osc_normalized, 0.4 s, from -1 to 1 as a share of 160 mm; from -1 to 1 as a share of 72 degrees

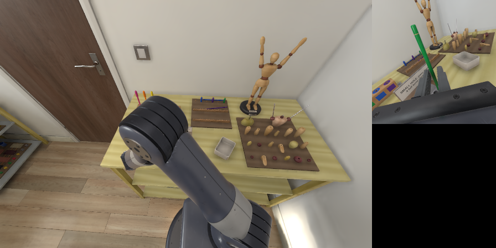R 384 211 135, 64 -75 -16, -76 -65 0, 16. Base. Head 4 50. Camera 17 160 662, 64 4 -76, 7 -100 0

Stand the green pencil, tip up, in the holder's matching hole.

[0.000, -0.001, -0.040, -0.076, -0.079, 0.124, 0.70, 0.000, 0.000, 0.000, 0.000, 0.000]
